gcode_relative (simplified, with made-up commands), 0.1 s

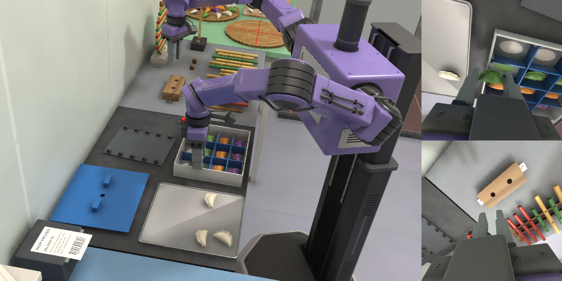R 440 -441 162, 0 0 -100, -77 -64 0, 18. L 441 33 71, -8 4 -100, -34 -94 -1, 47. Base. Camera 726 1117 926, -23 -79 -57, -97 22 9

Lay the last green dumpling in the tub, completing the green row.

T2 G91 G1 X-2.7 Y-4.2 Z0.0 A0.1 B0.2 C-0.3 S45.6
